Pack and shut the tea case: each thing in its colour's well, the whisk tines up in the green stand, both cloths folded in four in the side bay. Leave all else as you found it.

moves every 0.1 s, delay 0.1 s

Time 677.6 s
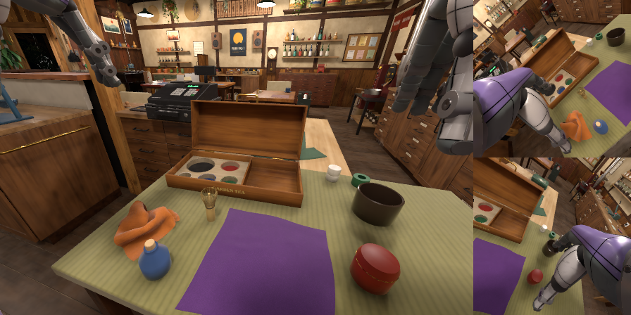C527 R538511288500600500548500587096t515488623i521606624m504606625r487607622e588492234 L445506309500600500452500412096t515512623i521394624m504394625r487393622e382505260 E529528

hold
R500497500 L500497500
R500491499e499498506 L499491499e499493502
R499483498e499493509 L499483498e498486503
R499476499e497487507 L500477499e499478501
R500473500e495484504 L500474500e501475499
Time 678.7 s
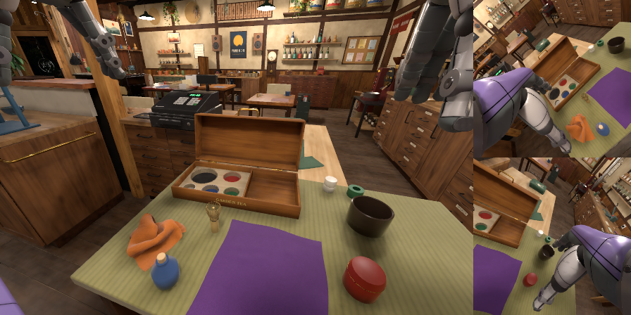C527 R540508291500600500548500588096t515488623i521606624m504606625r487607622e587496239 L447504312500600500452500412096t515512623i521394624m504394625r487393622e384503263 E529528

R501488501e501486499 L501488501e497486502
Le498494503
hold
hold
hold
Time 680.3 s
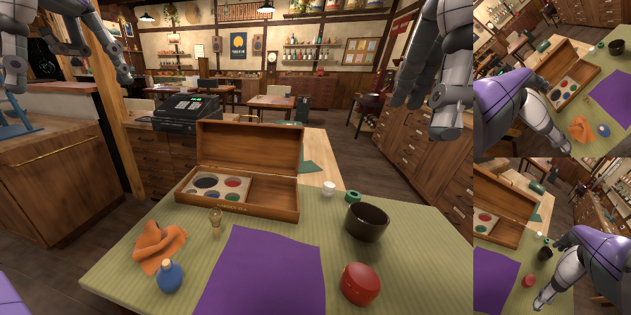C527 R541510292500600500548500587096t515488623i521606624m504606625r487607622e588497240 L448506314500600500452500412096t515512623i523394624m506394625r490459569e384505265 E529528

L501508500500503500500t500491501i500512501m500509500
L502516499500506500500t500488501i501514501m500512500
L504527499500511500500t500489500i501512500m500512500
L505536499500515500500t500489500i500511500m500512500
L505538500500515500500t500487500i500504500m500512500
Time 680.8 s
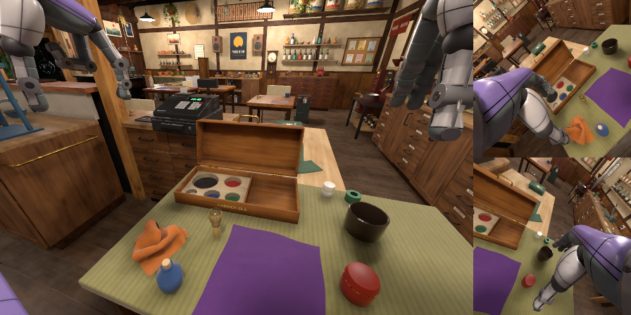C527 R541510292500600500548500587096t515488623i521606624m504606625r487607622e588497240 L449512313500600500444500417077t515500624i524410626m506406625r490459566e383512270 E529528

L506533500500514500500t500493500i500504500m500505500e519564555
L507534499500515501500t500495500i500503500m500505500e531565554
L506540499499516501500t500494500i500504500e529562535
R500500500 L506545498499517501500t499500500i500501500m500501500e519557513
L506547498500518501500t500495500i500503500m500503500e513552499
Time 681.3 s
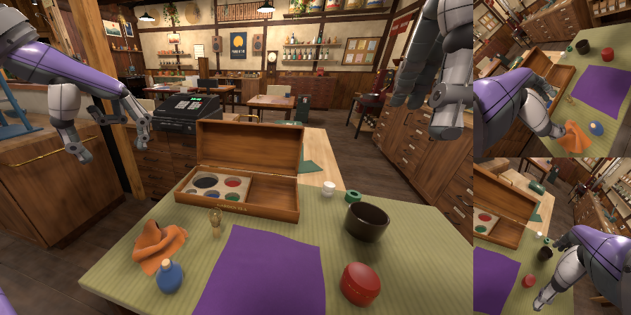C527 R541510292500600500548500587096t515488623i521606624m504606625r487607622e588497240 L452532313500600500423501437055t515488624i524418626m506418625r490459566e393546295 E529528

L506546498500519501500t500501500i500501500m501501500e505545488
L507546499500519500500e500539480
L507546498500519500500i500499500e496532475
L506546498500519500500e494525472
L506545499500519500500e491517471
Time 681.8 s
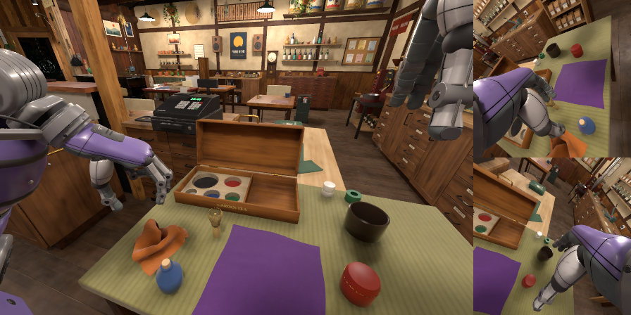C527 R541510292500600500548500587096t515488623i521606624m504606625r487607622e588497240 L456557312500600500406500467053t515487624i524419626m507419625r490459566e396570288 E529528

L507543499500518500500e490510474
L506540499500518500500e490503479
L505537499500517500500e493502485
L504532499500514500500
L503527499
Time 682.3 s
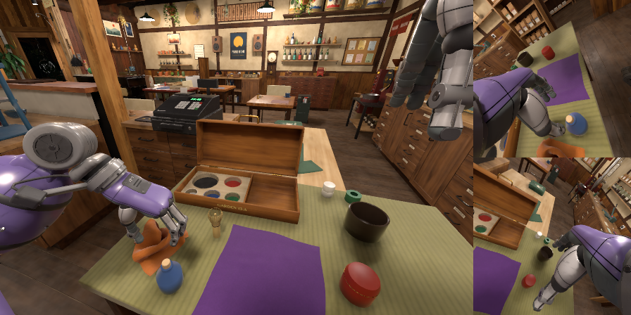C527 R541510292500600500548500587096t515488623i521606624m504606625r487607622e588497240 L459580311500600500400500500054t515488624i524419626m507419625r490459566e391575276 E529528

L502521499500502500500
L501511500
hold
hold
hold
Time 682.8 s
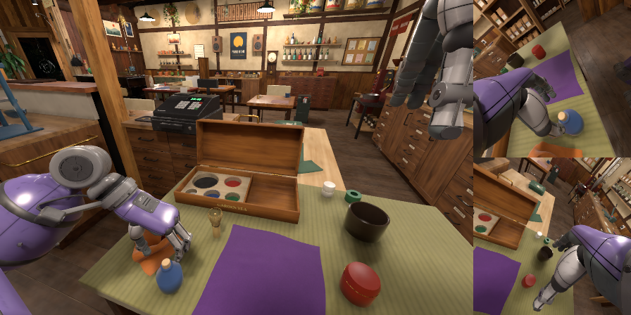C527 R541510292500600500548500587096t515488623i521606624m504606625r487607622e588497240 L460588311500600500400500506054t515488624i524419626m507419625r490459566e392579272 E529528

L500511500t500495500i500504500m500505500
L499523500i500505500
L499526499t500495500i500505500m500505500
L499521499t500496500i500506500m500505500
L500513500t500496500i500506500m500505500
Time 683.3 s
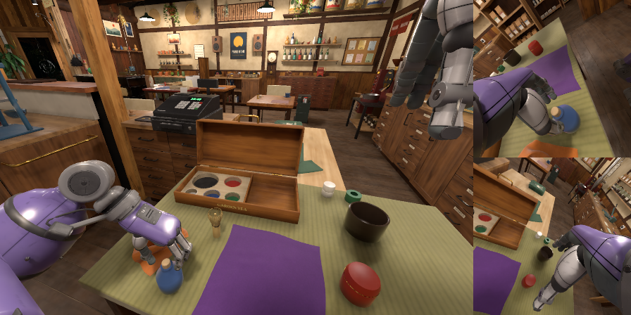C527 R541510292500600500548500587096t515488623i521606624m504606625r487607622e588497240 L459597311500600500400500506043t515483624i524424626m507424625r490459566e393582268 E529528

Lt500496500i500506500m500505500
Lt500496500i500506500m500505500
Lt500496500i500506500m500505500
Lt500496500i500506500m500505500
Lt500495500i500506500m500505500
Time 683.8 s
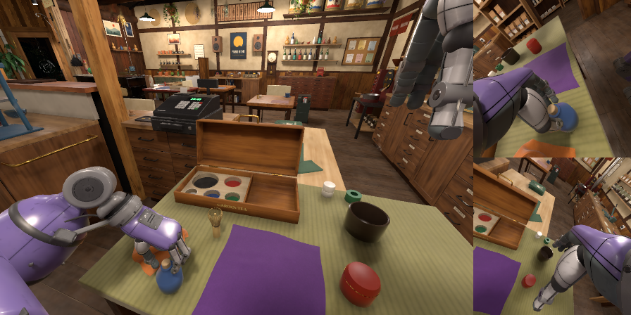C527 R541510292500600500548500587096t515488623i521606624m504606625r487607622e588497240 L459599311500600500400500506029t515477625i524434626m507433625r490459566e393584267 E529528

Lt500495500i500506500m500505500
Lt500495500i500506500m500505500
Lt500499500i500502500m500501500
Lt500492498i499504498m499503498
Lt501485496i498507497m499505497r500500497
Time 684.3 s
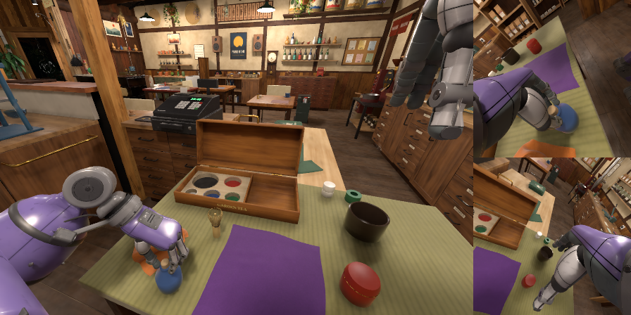C527 R541510292500600500548500587096t515488623i521606624m504606625r487607622e588497240 L459599311500600500400500506021t515474625i524439626m507437626r490459566e393584267 E529528

Lt502481494i498509496m499508496
L500498500r500500497
L500487500i499510497m500508497r500500497
L500474500
L500462503501498500500r500500497
